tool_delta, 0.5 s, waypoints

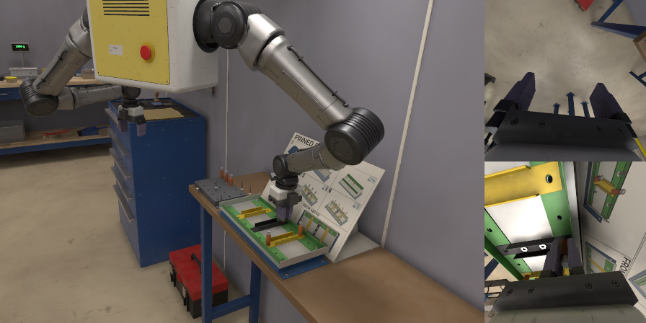R 153 563 1017, 0 100 0, 88 0 48, 12. L -445 414 1427, 0 100 0, 86 0 -52, 94. Base. Camera 625, 1 35 94, 100 -3 0

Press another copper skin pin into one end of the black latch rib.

R500500499500500500514 L500500500 B500500500
